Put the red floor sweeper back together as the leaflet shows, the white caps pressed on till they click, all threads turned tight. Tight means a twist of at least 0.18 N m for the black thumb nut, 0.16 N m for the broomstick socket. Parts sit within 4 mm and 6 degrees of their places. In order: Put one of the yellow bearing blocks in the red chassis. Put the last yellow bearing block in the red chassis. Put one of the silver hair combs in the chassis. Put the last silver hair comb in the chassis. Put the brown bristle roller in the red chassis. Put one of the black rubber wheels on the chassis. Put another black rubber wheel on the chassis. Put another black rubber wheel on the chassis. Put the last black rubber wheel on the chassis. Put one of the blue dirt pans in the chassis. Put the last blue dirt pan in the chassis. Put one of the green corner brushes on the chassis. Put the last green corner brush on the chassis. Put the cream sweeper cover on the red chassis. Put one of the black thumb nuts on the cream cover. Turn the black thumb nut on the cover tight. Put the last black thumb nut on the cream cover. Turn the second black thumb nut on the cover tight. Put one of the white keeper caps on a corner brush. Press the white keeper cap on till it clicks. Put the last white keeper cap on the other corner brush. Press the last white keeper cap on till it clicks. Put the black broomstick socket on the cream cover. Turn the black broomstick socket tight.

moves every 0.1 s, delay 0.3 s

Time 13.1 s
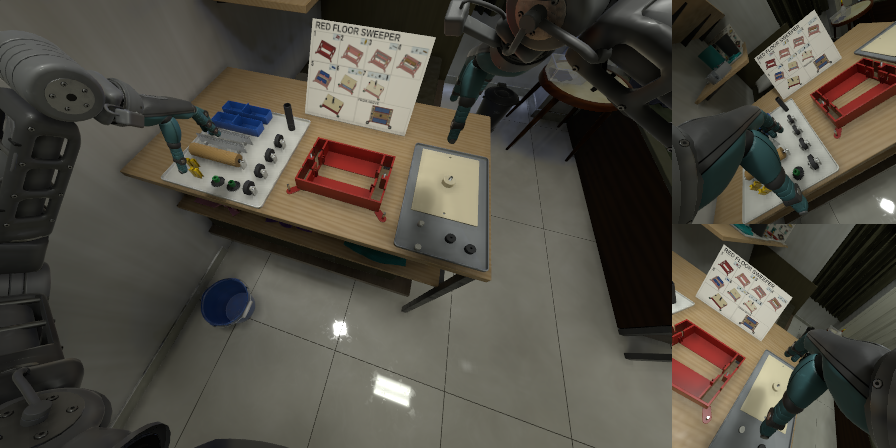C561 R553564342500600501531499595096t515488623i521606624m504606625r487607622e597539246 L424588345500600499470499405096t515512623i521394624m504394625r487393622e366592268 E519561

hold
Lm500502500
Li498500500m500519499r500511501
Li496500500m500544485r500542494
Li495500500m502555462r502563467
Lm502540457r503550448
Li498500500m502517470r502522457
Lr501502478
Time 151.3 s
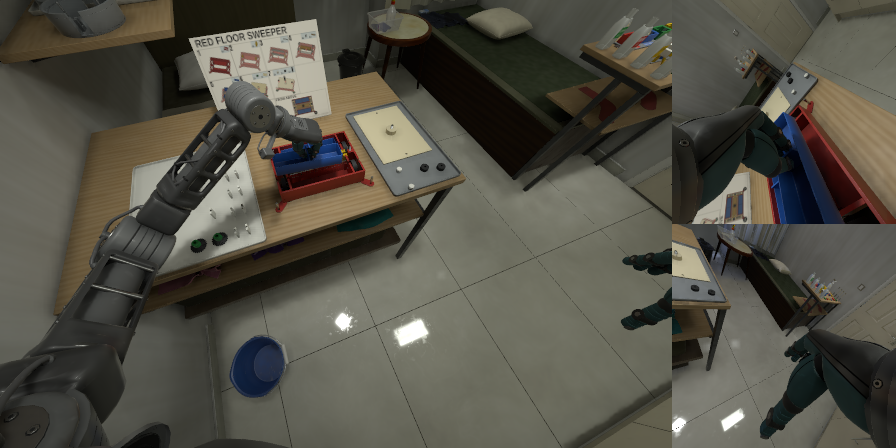C561 R621592268500600500559500581096t515488623i521606624m504606625r487607622e627567163 L486619370491596528405500469000t515462624i525448626m506447626r490457556e406604294 E519561

hold
hold
hold
hold
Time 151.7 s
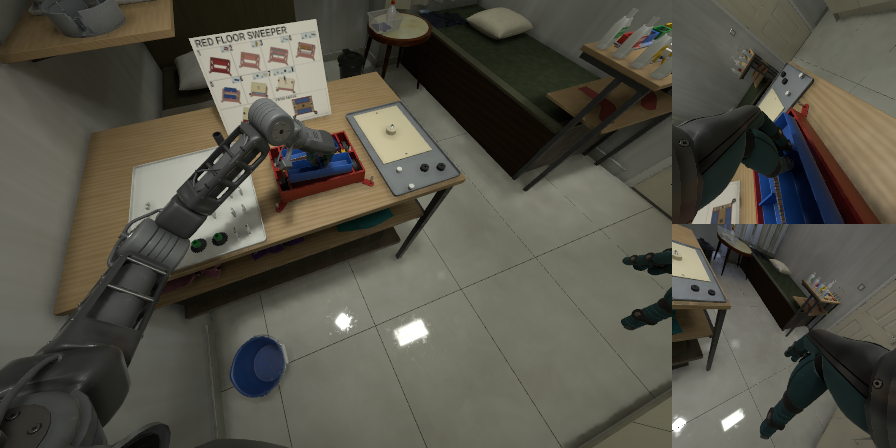C561 R620592268500600500559500581096t515488623i521606624m504606625r487607622e627567163 L489624370491596528405500469000t515462624i525448626m506447626r490457556e408606293 E519561

hold
L499500500
hold
hold
hold
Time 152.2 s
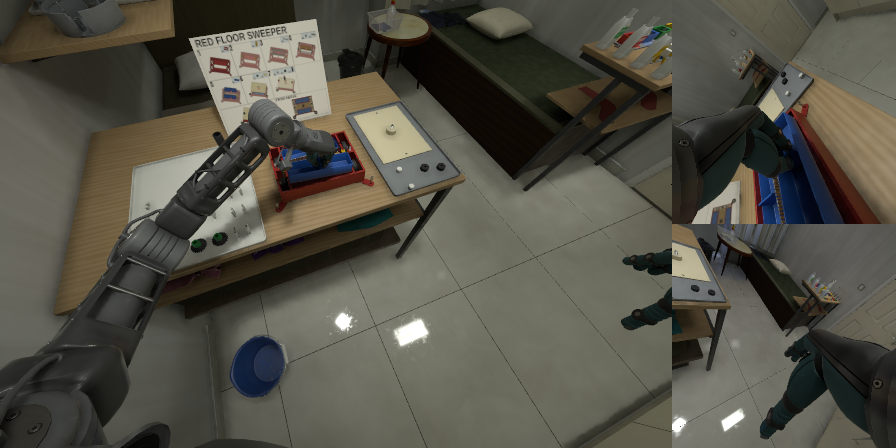C561 R620592268500600500559500581096t515488623i521606624m504606625r487607622e627567163 L489624370491596528405500469000t515462624i525448626m506447626r490457556e407606293 E519561

L500500501500499499500
L500501501501498498500
L499502502502498497500
L499503502503498496500
L500503502502498497500
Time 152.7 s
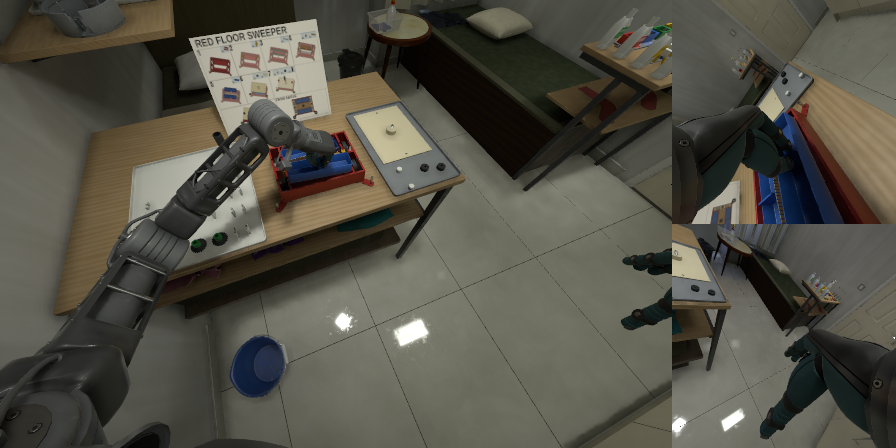C561 R620592268500600500559500581096t515488623i521606624m504606625r487607622e627567163 L489625370492596528405501468000t515462624i525448626m506447626r490457556e407607293 E519561

L500504500
L501504500
L500504500
L500504500
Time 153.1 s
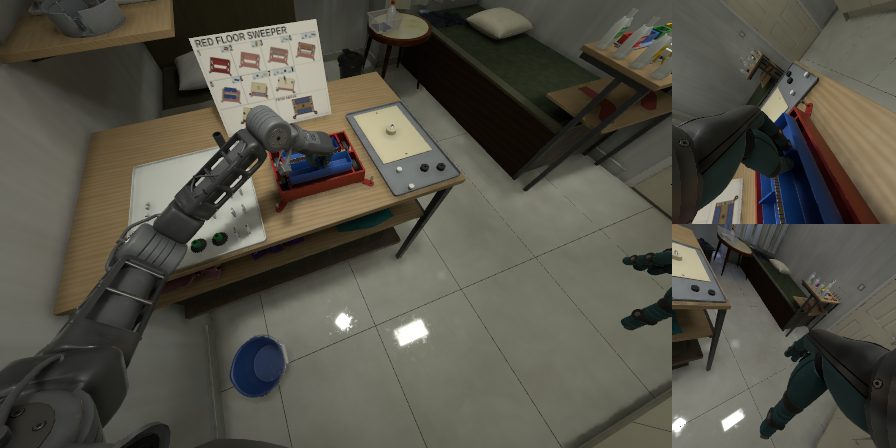C561 R620592268500600500559500581096t515488623i521606624m504606625r487607622e627567163 L489626371495595530406506466000t515462624i525448626m506447626r490457556e406609291 E519561

L500505500
L500505500
L501505499
L501504498
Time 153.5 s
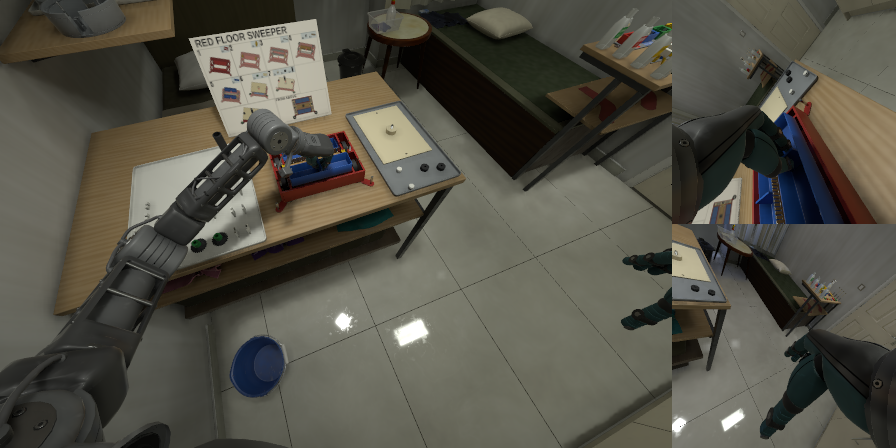C561 R620592268500600500559500581096t515488623i521606624m504606625r487607622e627567163 L489628371495595530406506466000t515462624i525448626m506447626r490457556e406609291 E519561

L501504497
L500504498
L500504499
L500504500
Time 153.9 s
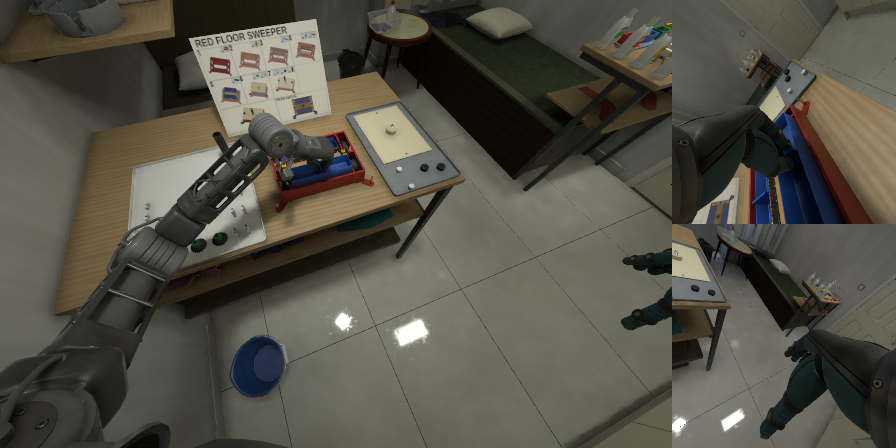C561 R620592268500600500559500581096t515488623i521606624m504606625r487607622e627567163 L489630370495595531406506466000t515462624i525448626m506447626r490457556e405610290 E519561

L500504501
L500505501
L500506500
L500506500
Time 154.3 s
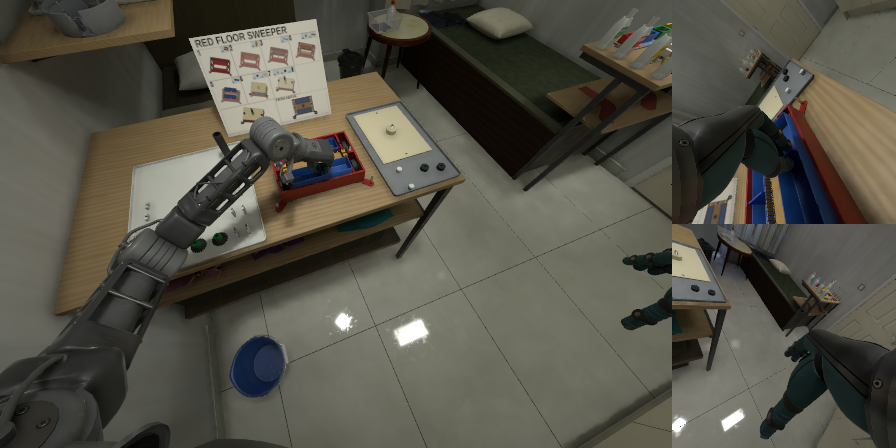C561 R620592268500600500559500581096t515488623i521606624m504606625r487607622e627567163 L489632370494595530406506466000t515462624i525448626m506447626r490457556e405611290 E519561

L500506500
L500506501
L500506500
L500506500
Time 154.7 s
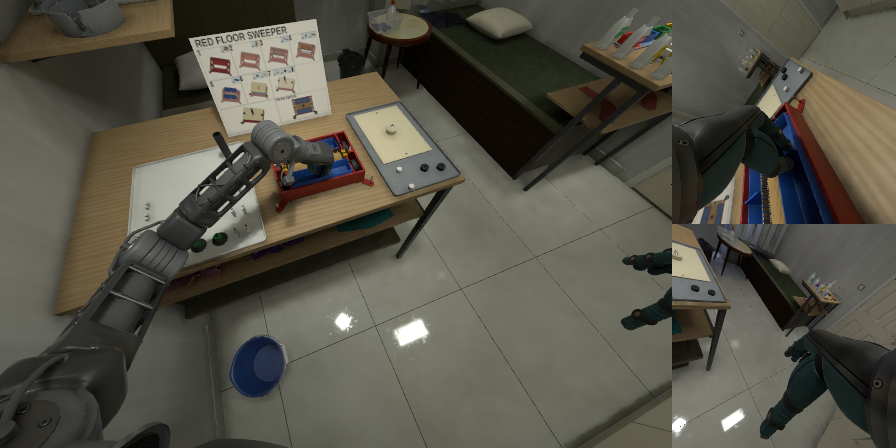C561 R620592268500600500559500581096t515488623i521606624m504606625r487607622e627567163 L489634370495595530406506466000t515462624i525448626m506447626r490457556e405611289 E519561

L500506500
L500506501
L500505500
L499505500
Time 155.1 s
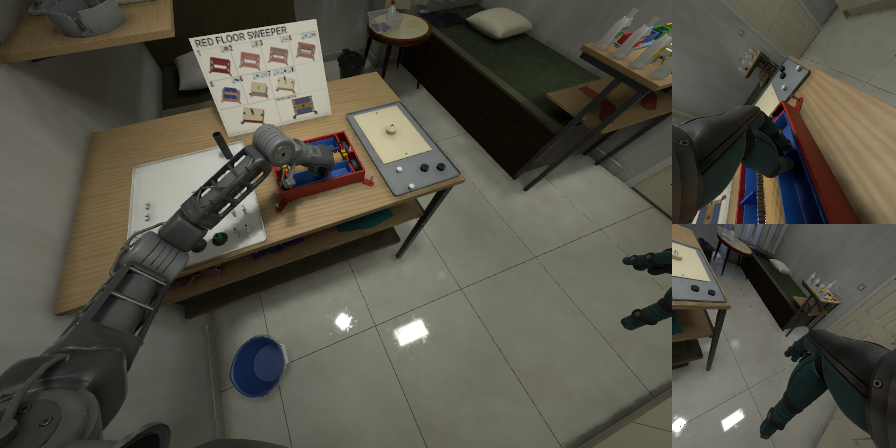C561 R620592268500600500559500581096t515488623i521606624m504606625r487607622e627567163 L489637370495595530406506466000t515462624i525448626m506447626r490457556e405612288 E519561

L499505500
L500504500
L500502500
hold
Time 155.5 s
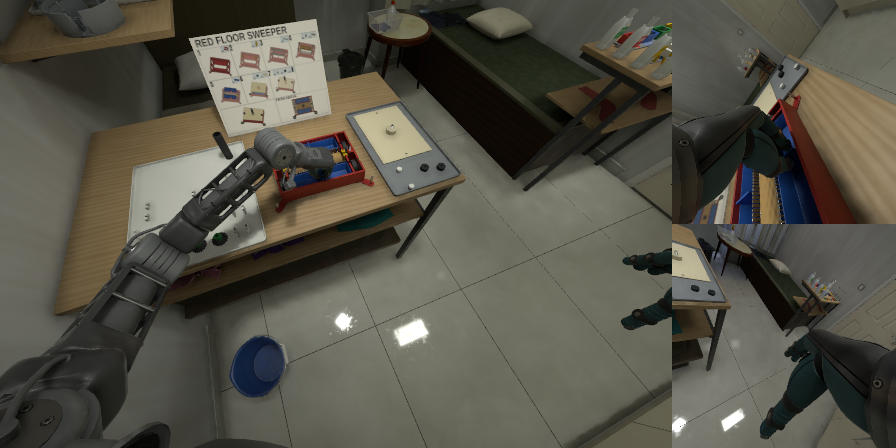C561 R620592268500600500559500581096t515488623i521606624m504606625r487607622e627567163 L489639370495595530406506466000t515462624i525448626m506447626r490457556e405613288 E519561

hold
hold
Lt501495499i499503499m500502499
Lt501500500i500501500m500501500
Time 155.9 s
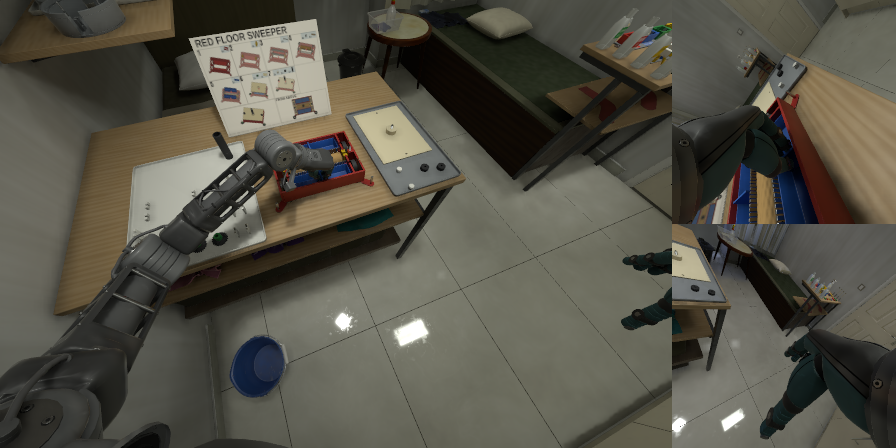C561 R620592268500600500559500581096t515488623i521606624m504606625r487607622e627567163 L489640370495595530406506466001t515463625i525448626m506447626r490457556e405613288 E519561

Lt500502500i500498500m500498500
Lt500504500i501494501m500496500
Lt500507499i501489499m500490499r500501502
Li499491499m500492499r500501505
Lt500502500i499495499m500495500r500501505
Li499499500r500501506
L500495500r500501505
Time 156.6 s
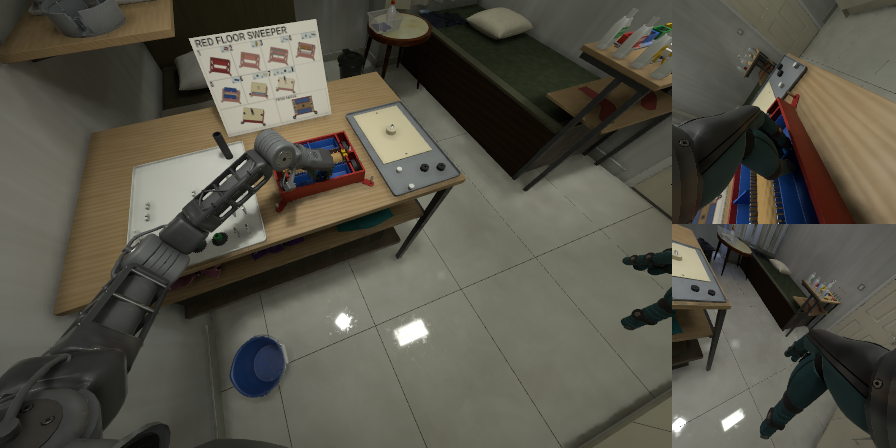C561 R620592268500600500559500581096t515488623i521606624m504606625r487607622e627567163 L489639370495595530406506466013t515468624i525440626m506440625r490458557e405613288 E519561

L500487500r500501504
L500475500m500501500r500501502e498489506
L500466500
L500461501
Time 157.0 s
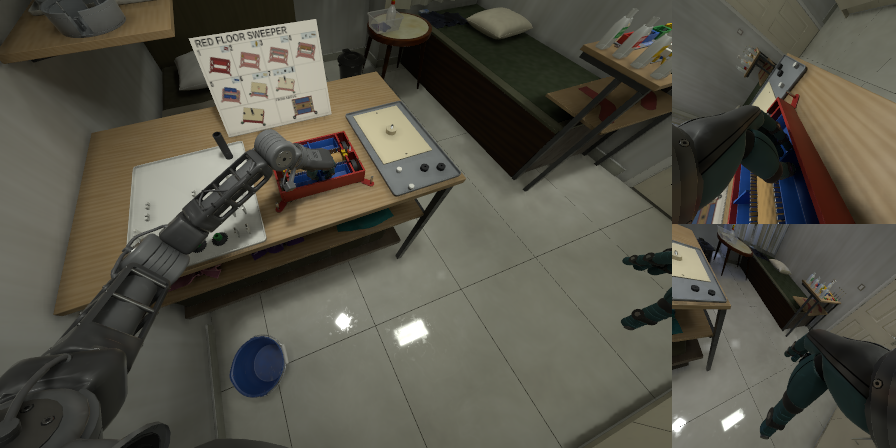C561 R620592268500600500559500581096t515488623i521606624m504606625r487607622e627567163 L489638370495595530406506466017t515469625i524438625m506437625r490459565e405612288 E519561

L501462500
L501467500
L500474500
L500484500
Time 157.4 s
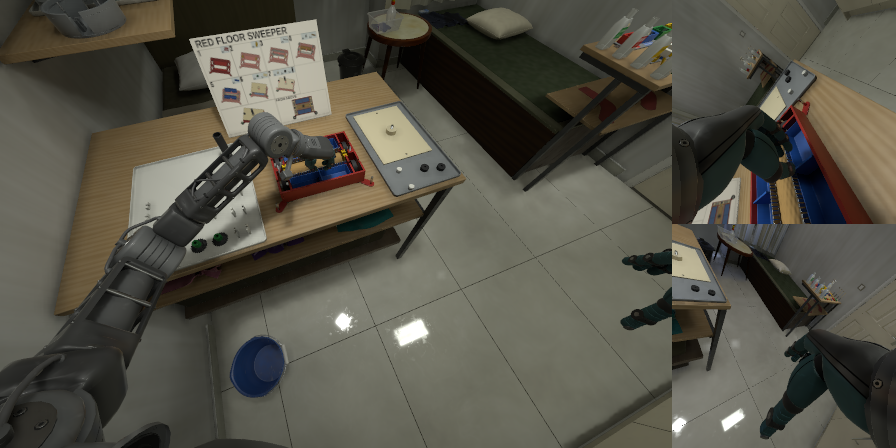C562 R620589267500600500559500581096t515488623i521606624m504606625r487607622e627564161 L488622368494595531406506465016t515469625i524438625m506438625r490460566e404604290 E519561

L500493500
hold
hold
hold
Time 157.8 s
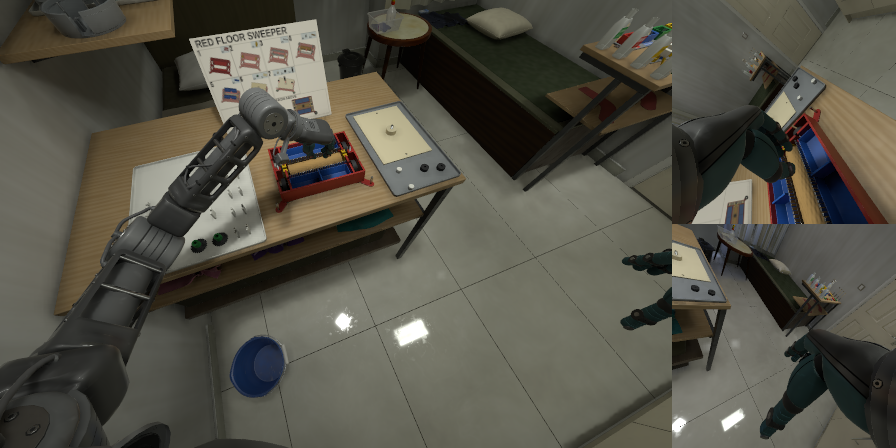C562 R620589267500600500559500581096t515488623i521606624m504606625r487607622e627564161 L488613368495595531406506465016t515469625i524438625m506438625r490460566e405602292 E519561

L500500501
B501499505
B503497514
B505494525
B507491536
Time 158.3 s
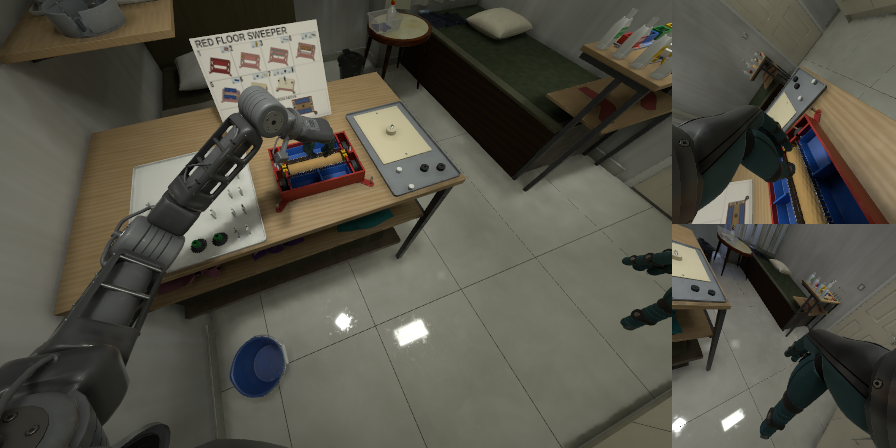C562 R620589267500600500558500581096t515488623i521606624m504606625r487607622e627564162 L487613368494595530406506465016t515469625i524438625m506438625r490460566e405601292 E519561

B509488545
B511485554
B512482562
B513479569
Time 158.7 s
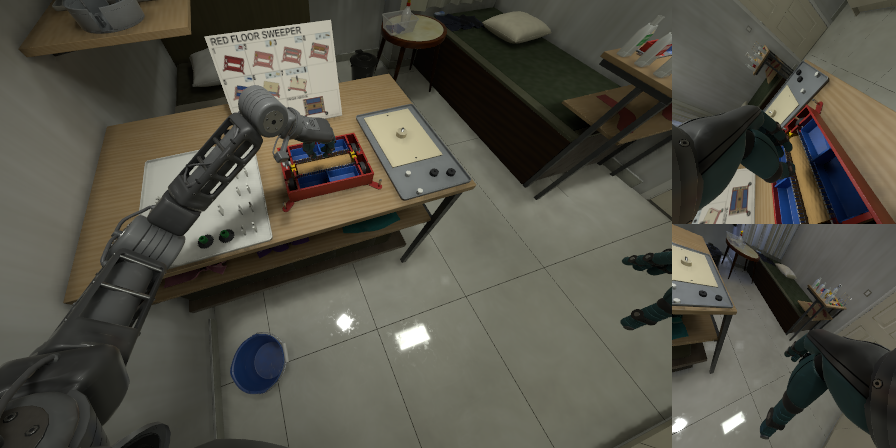C562 R619593273500600500556500583096t515488623i521606624m504606625r487607622e631568171 L483617370493595530408506462016t515469625i524438625m506438625r490460566e403605289 E519561

B513477575
B512475579
B511473582
B510472584
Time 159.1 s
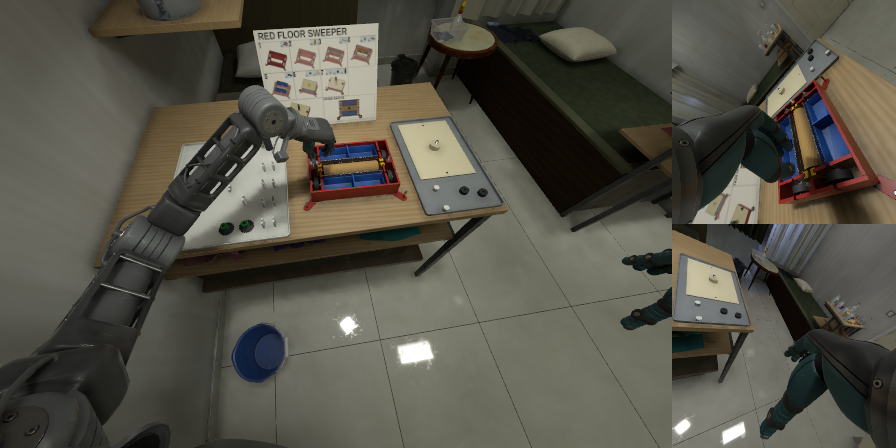C561 R620590274500600500554500584096t515488623i521606624m504606625r487607622e635565173 L482614368493595530408506460016t515469625i524438625m506438625r490460566e403603285 E519561

B508471585
B506471584
B505471582
B503473578
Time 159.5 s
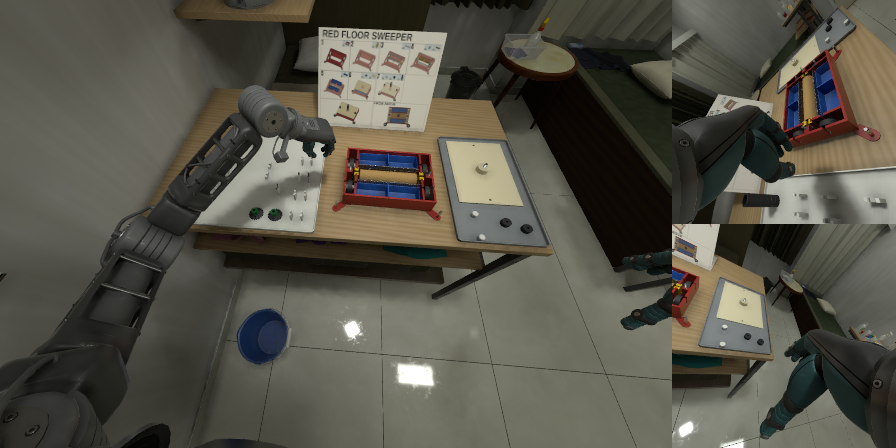C560 R621592280500600500553500585096t515488623i521606624m504606625r487607622e638567179 L483615372493595530409506459016t515469625i524438625m506438625r490460566e405604287 E519561

B501475572
B499477566
B498480559
B498483551
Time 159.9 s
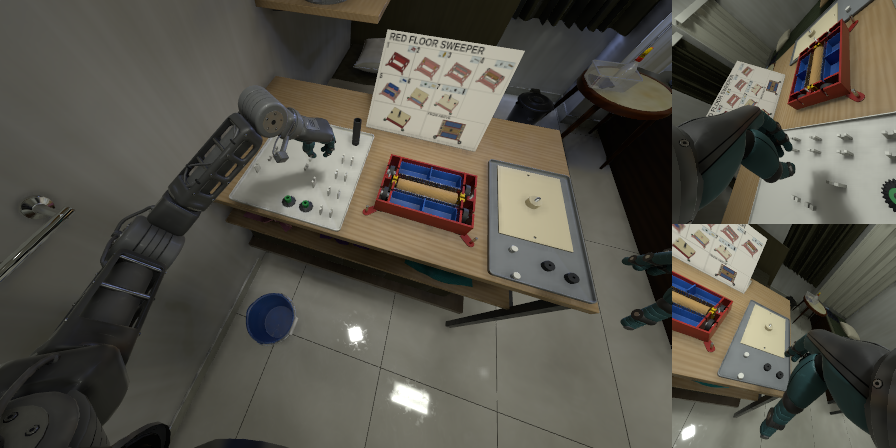C560 R622592278500600500554500584096t515488623i521606624m504606625r487607622e636567176 L484615372493595530408506460016t515469625i524438625m506438625r490460566e405604288 E519561

L500500500 B498487541
B498490532
B499493521
B499496511
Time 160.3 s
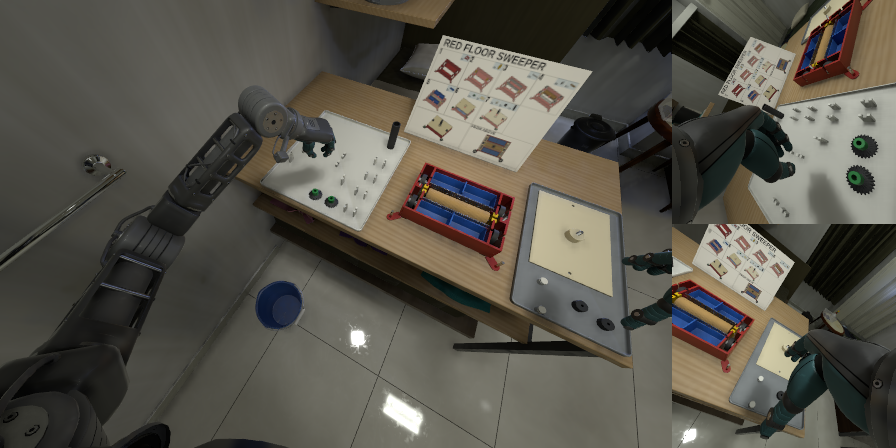C562 R620595275500600500556500583096t515488623i521606624m504606625r487607622e632570171 L485618372494595530408506462016t515469625i524438625m506438625r490460566e404607291 E519561

hold
hold
hold
hold
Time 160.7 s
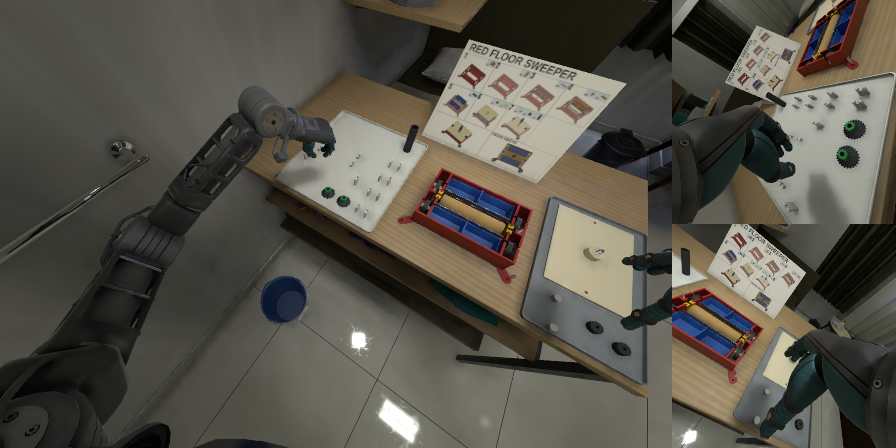C562 R621595271500600500558500581096t515488623i521606624m504606625r487607622e629570166 L489618372495595530406506465016t515469625i524438625m506438625r490460566e407607295 E519561

hold
hold
hold
hold
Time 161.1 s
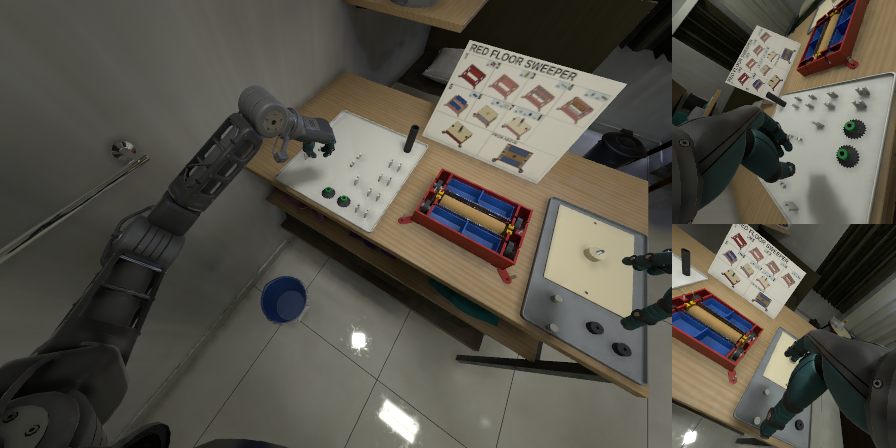C562 R621595271500600500559500581096t515488623i521606624m504606625r487607622e629570165 L489618372495595530406506465016t515469625i524438625m506438625r490460566e407607296 E519561

E496500
E477500
E446500
E412500
E386500
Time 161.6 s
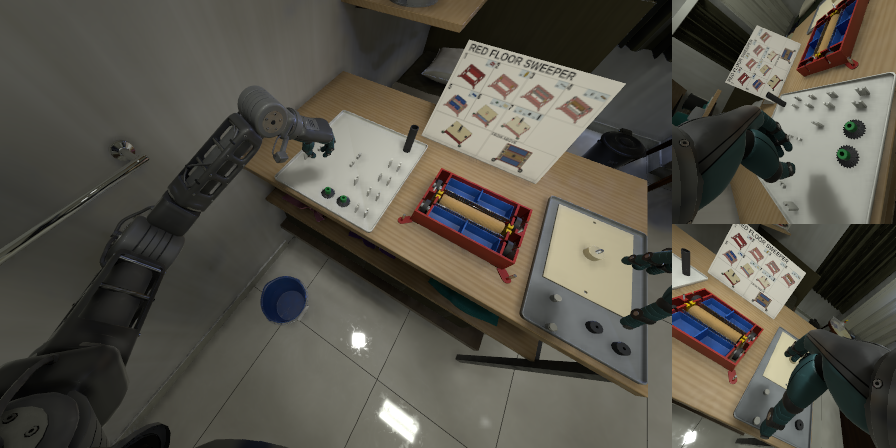C562 R621595271500600500558500581096t515488623i521606624m504606625r487607622e629570166 L489618372494595530406506465016t515469625i524438625m506438625r490460566e407607295 E516561

E375500
E382500
E406500
E442500
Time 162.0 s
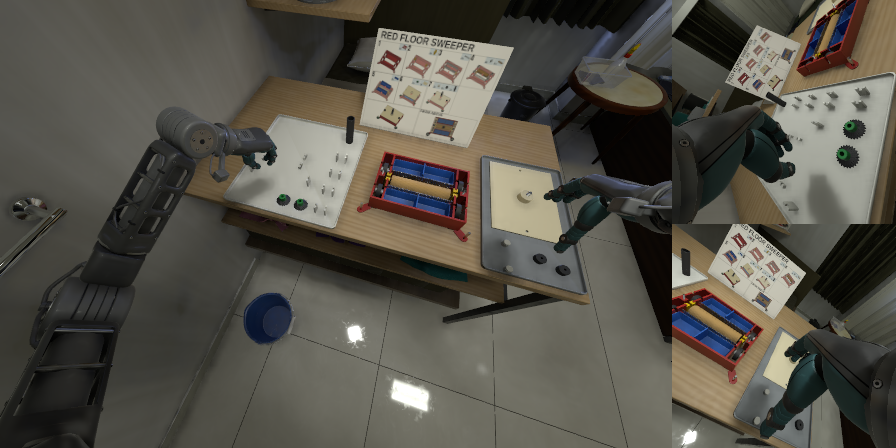C562 R611590302500600500533500594096t515488623i521606624m504606625r487607622e648565203 L456613361486595528420506440016t515469625i524438625m506438625r490460566e399602264 E494561

hold
hold
hold
hold
